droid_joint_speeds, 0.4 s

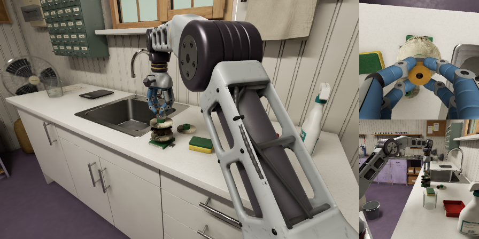R joints -6 40 53 1 87 -43, 987 75 156, 1 1 -100, 65 76 1, 9, tips 20 -11 146, 18 14 146, -18 13 146, -18 -12 146. Torso joints 311. Base. Head -14 24. Camera 331 167 407, 88 -23 -41, -25 -97 0

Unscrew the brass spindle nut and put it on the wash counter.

[0.00, 0.01, -0.02, 0.00, 0.02, -2.23, 1.00, 0.000, 0.000, 0.000, 0.000, 0.000, 0.000, 0.000, 0.000, 0.000, 0.000, 0.000, 0.000, 0.000, 0.000, 0.000, 0.000, 0.00, 0.00]
